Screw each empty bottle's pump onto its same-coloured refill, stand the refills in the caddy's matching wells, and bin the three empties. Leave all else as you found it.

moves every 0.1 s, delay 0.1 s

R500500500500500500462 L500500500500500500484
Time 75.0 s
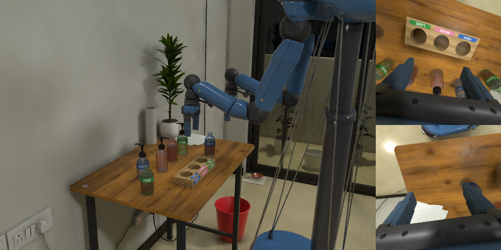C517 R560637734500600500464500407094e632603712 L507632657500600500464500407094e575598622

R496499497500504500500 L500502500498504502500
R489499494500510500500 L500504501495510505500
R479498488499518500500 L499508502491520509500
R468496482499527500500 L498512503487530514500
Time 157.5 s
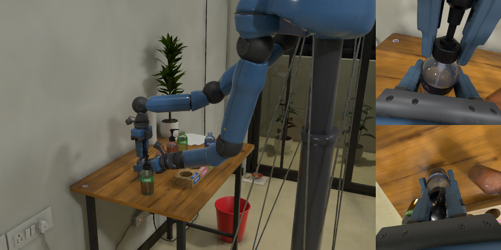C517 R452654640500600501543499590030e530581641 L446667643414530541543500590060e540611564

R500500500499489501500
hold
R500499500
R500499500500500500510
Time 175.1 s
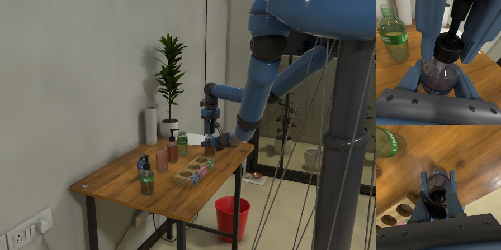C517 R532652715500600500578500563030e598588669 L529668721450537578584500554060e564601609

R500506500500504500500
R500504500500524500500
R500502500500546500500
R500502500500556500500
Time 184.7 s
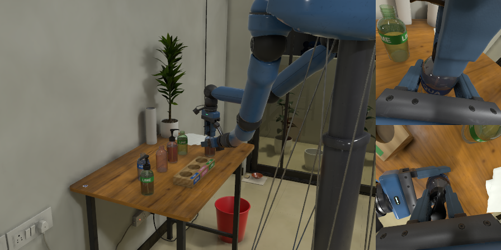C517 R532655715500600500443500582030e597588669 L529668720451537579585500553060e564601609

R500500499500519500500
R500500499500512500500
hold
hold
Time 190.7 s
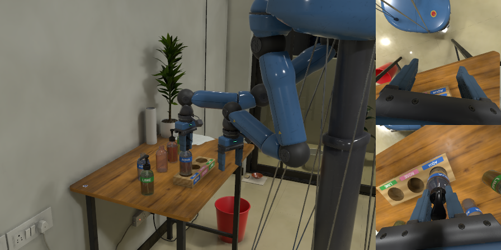C517 R501645634500600500436500423030e580582633 L545648596500600500418500442078e589607531

R501514500
R500515500
R500513500
R500509500
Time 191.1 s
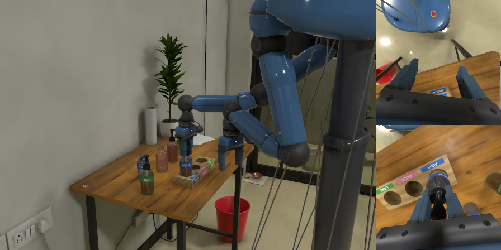C517 R501652633500600500436500423030e580582633 L545648596500600500418500442078e589607531

R500505500
hold
hold
hold
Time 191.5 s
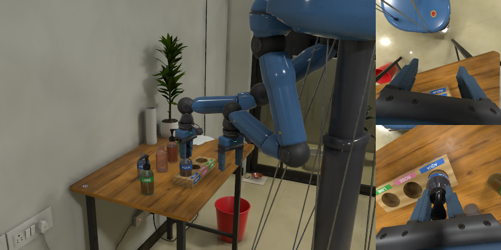C517 R501653633500600500436500423030e580581633 L545648596500600500418500442078e589606531

hold
R500501500500500500520
hold
hold
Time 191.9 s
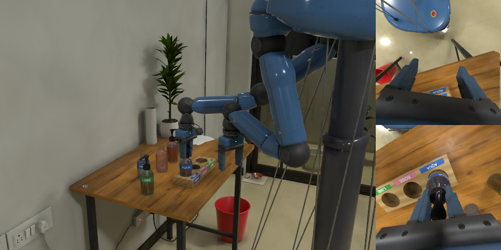C517 R501653633500600500436500423038e580581633 L545648596500600500418500442078e589606531

hold
L500500500
hold
hold
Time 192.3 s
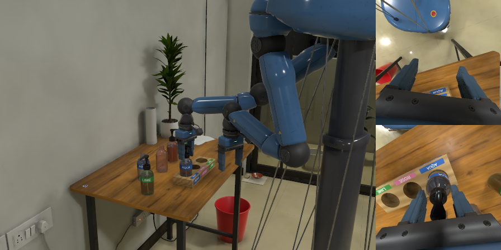C517 R501653633500600500436500423050e580581633 L545648596500600500418500442078e589606531

hold
R501491500500500500506
R501480500
R500467501
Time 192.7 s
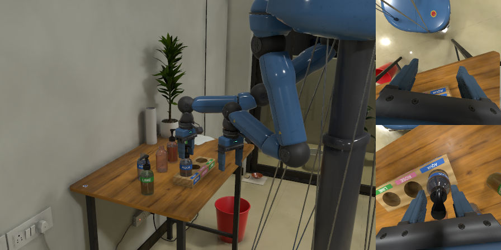C517 R501649633500600500436500423050e581582633 L545648596500600500418500442078e589606531

R500458505
R503459518499498499500
R506466533498495498500
R509477548498493498500
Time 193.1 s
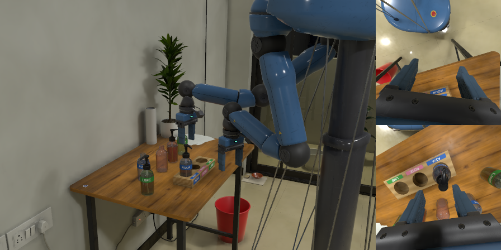C517 R502632641501600499439499421056e581583637 L545648596500600500418500442078e589606531

R513486558498492498500
R517494561498492498500
R519498560499492498500
R522503559499491499500
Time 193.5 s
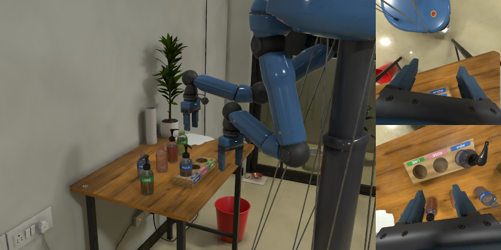C517 R509629667504600496449498414056e583583650 L545648596500600500418500442078e589606531

R524507559500491499500
R525509558501492499500
R526509557501492500500
R527509557501492501500
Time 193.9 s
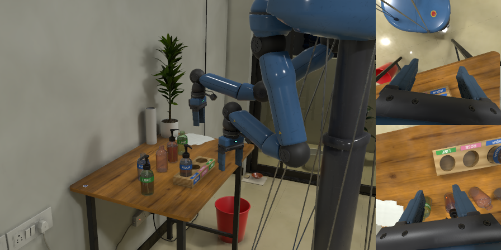C517 R518632690505600496459499409056e587584659 L545648596500600500418500442078e589606531

R527508557501491501500
R527505556502491502500
R526502554502492503500
R520500543502494502500
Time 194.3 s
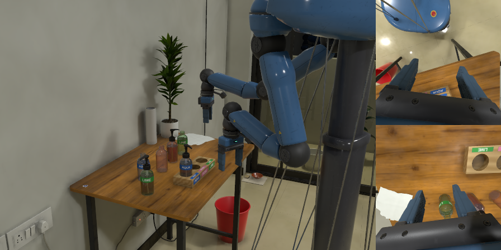C517 R530635715502600498472499404056e593584670 L545648596500600500418500442078e589606531

R513498528502496502500
R506499514
hold
hold
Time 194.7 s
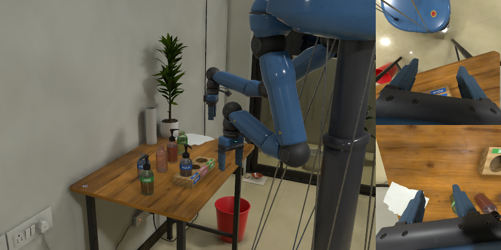C517 R535635726500600500477500403056e597583676 L545648596500600500418500442078e589606531

hold
B500500501
R501500500 B501497507
B503491519
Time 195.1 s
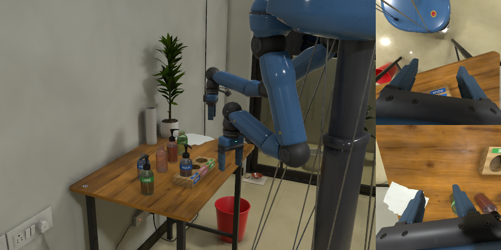C517 R534635725500600500477500403056e597583676 L545648596500600500418500442078e589606531

B505484533
B507479546
B509475556
B511471564
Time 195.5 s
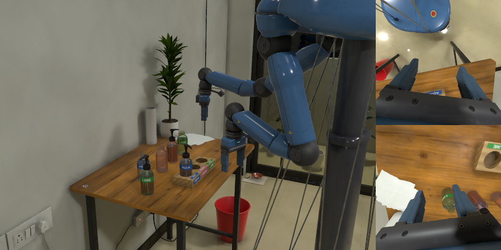C517 R522635721500600500488500401056e591583678 L548648593500600500426500433078e597606534

B512469570
B513468573
B513468572
B512469569
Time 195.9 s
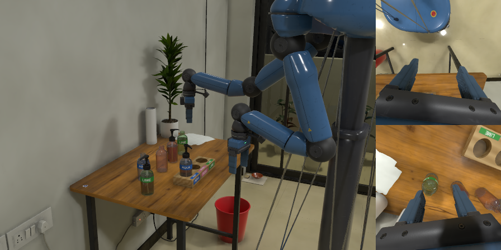C517 R499635708500600500512500401056e574583683 L554648591500600500444500417078e618606546

B510472563
B509476555
B507481544
B505486532
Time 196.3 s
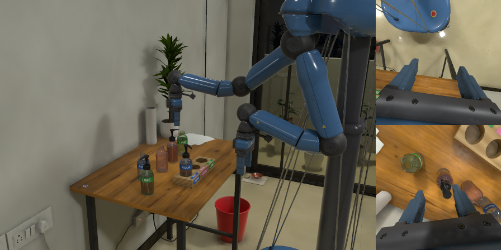C517 R486635697500600500527500404056e565583684 L559648590500600499457499410078e628606554

B502492517
hold
hold
hold
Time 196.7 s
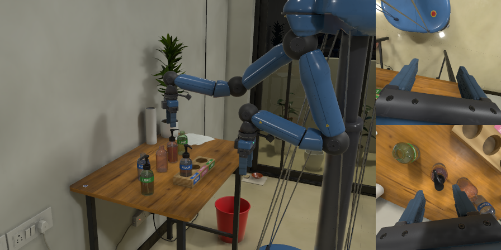C517 R482635694500600500532500405056e561583684 L560648589500600499461500408078e632606558

hold
hold
R501506501
R502514500
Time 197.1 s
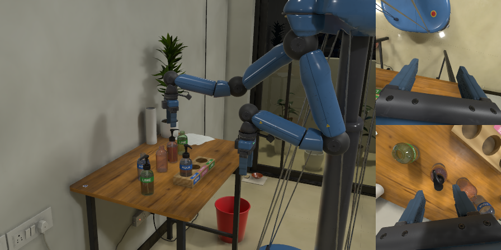C517 R482636694500600500532500405056e562583684 L560648589500600500461500408078e632606558

R502525500
R501533500
R501534500
R500529500
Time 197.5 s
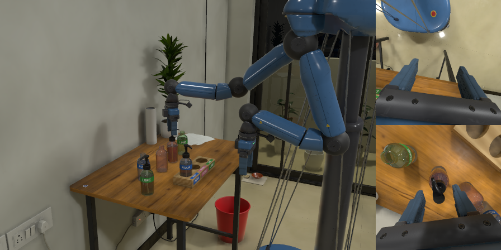C517 R483649694500600500532500405056e562584684 L560648589500600500461500408078e632606558

R500519500
R500510500
R500504500
R500501500
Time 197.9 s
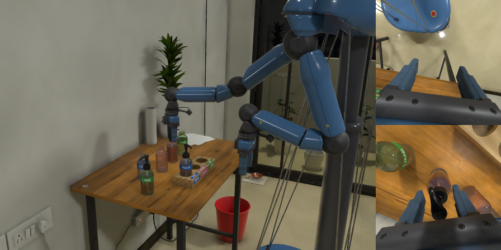C517 R483655694500600500532500405056e561583684 L560648589500600500461500408078e632606558

hold
hold
R500500500500500500460
R500500500500500500460
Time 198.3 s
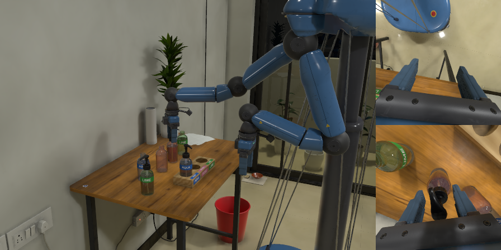C517 R483655694500600500532500405056e561583684 L560648589500600500461500408078e632606558

R500499500500500500460
hold
R501500500500500500460
R501500500500500500467
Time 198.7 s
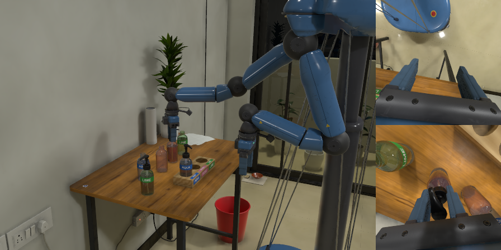C517 R483655694500600500532500405030e561583684 L560648589500600500461500408078e632606558

hold
R500500500
hold
hold
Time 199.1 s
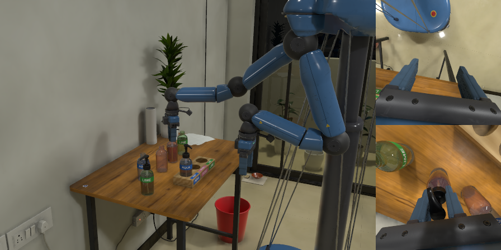C517 R483655694500600500532500405030e562583684 L560648589500600500461500408078e632606558

hold
hold
R500493500
R501485499
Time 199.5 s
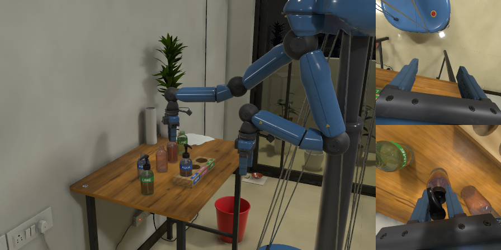C517 R483655694500600500532500405030e561583684 L560648589500600500461500408078e632606558

R501476497500501500500
R504471491500503500500
R510473478500507500500
R516479465500512499500
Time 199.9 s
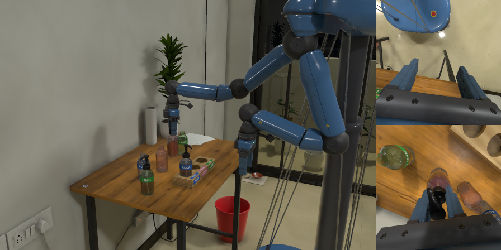C517 R485643689500600500526500403030e565587682 L560648589500600500461500408078e632606558

R519480457500515500500
R520480453500517501500
R524486453499518501500
R529493456499517501500
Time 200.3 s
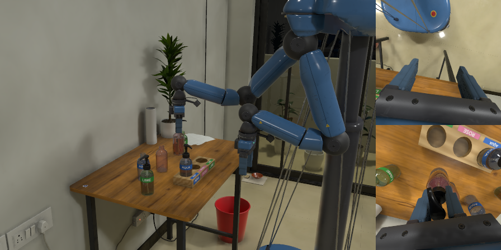C517 R495635669499600500502500400030e573595673 L560648589500600500461500408078e632606558

R534505462499515500500
R535514468499512499500
R529516478500509498500
R519512488500505499500
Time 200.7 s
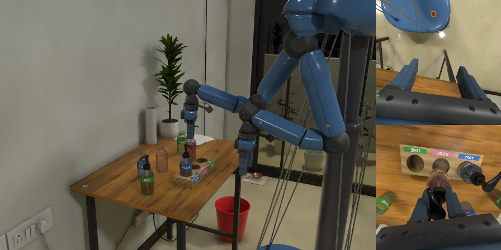C517 R509640656499600500483500401030e585602668 L560648589500600500461500408078e632607558

R509507495
R502502498500501500500
hold
R500499500
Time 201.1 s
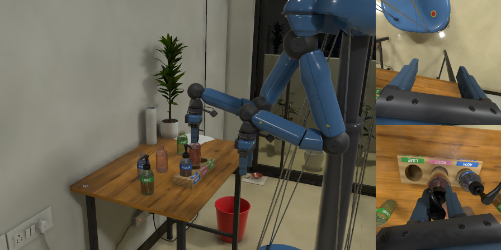C517 R511642654500600500480500402030e587604668 L560648589500600500461500408078e632606558

hold
R500501500
R500503499
R500506499
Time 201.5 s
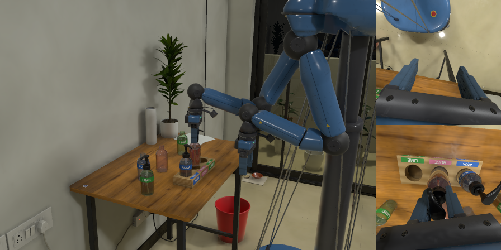C517 R511643654500600500481500402030e587604668 L560648589500600500461500408078e632606558

R500509499
R500511499
R500513500
R500515500
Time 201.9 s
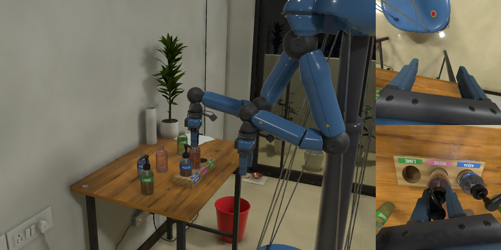C517 R511647654500600500481500402030e588604668 L560648589500600500461500408078e632606558

R500514500
R500509500
R501505500
hold
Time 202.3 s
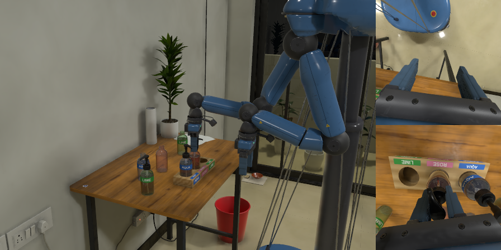C517 R511653654500600500481500402030e589604668 L560648589500600500461500408078e632606558

hold
R500499500
hold
hold
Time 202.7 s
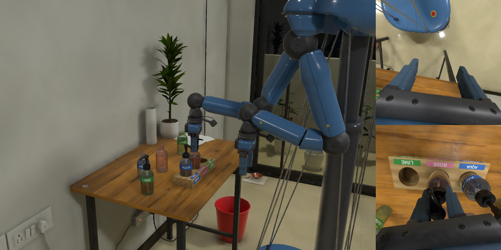C517 R511653654500600500481500402030e589604668 L560648589500600500461500408078e632606558

hold
R500500500500500500520
hold
hold
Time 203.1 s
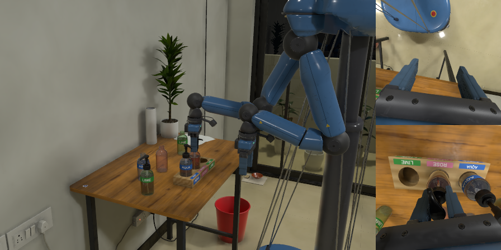C517 R511653654500600500481500402032e589604668 L560648589500600500461500408078e632606558

hold
hold
hold
hold
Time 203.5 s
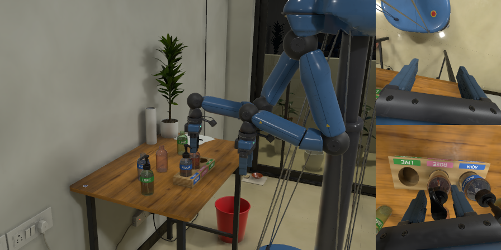C517 R511653654500600500481500402050e589604668 L560648589500600500461500408078e632606558

hold
R500492500 L500500500500500500478
R500483500499500501500
R500471500499500503500
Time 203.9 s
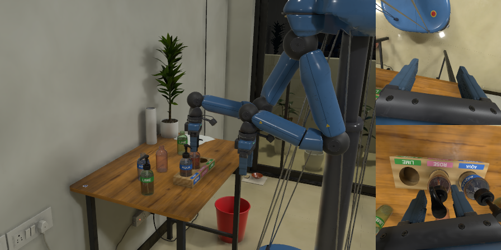C517 R511649654499600500481499402050e589604668 L560649589500600500461500408078e632606558

R501462500500500503500 L497499500500499500500
R505463501499500505500 L487499503500496501500
R511470502498500506500 L473499506501493502500
R520481505497501507500 L458497509501489503500
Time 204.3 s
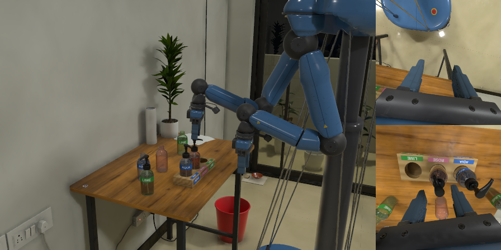C517 R512635654492600498481497402050e589605668 L556648590499600500465500406056e629608559

R526490508497502507500 L447496512501486504500
R530498510498502505500 L443494513501486503500
R533503510499502503500 L442493513501487503500
R535507511499502501500 L442491513502487503500
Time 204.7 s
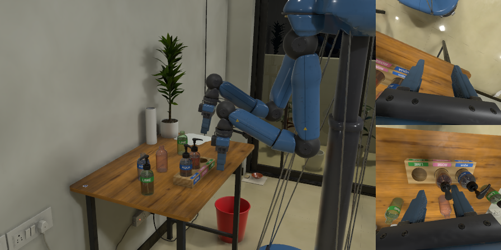C517 R524631658483598495479491403050e602610671 L533646595494600501485500401056e610613568

R535510512500502499500 L444491513502487503500
R536513513501503498500 L444490513502488502500
R537515513501503497500 L443489513502489501500
R538516514501503496500 L443489513501488500500
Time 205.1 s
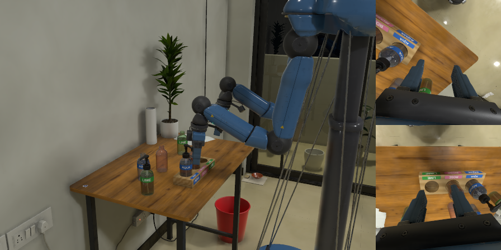C517 R542637664484599496475492404050e622614675 L504642601491600503506503400056e581612578

R539516514501503496500 L444489513501488500500
R540516514501504496500 L445489511501488499500
R541516514501504495500 L445489509500487498500
R541514514501504495500 L445490506500486497500
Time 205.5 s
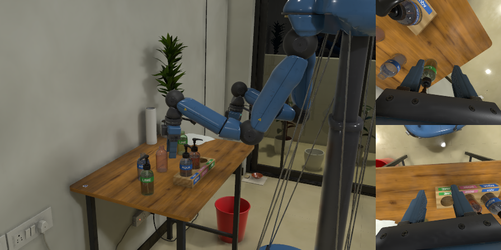C517 R557643669490599498469494405050e635614676 L482638605493600502522504403056e562607583

R539512513501504496500 L448491503500486496500
R531509510501503497500 L459494500499488496500
R521505506501502498500 L474497498499492497500
R511502503 L488499498499496499500
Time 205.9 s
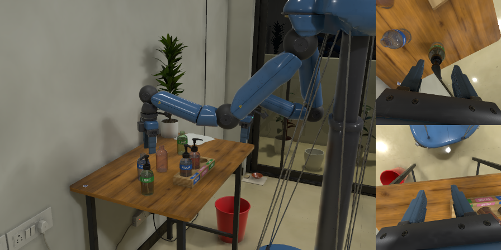C517 R573648675495600499464497407050e653611676 L461635606500600500542500409056e538590587

L497499499500499500500
hold
hold
L500507500
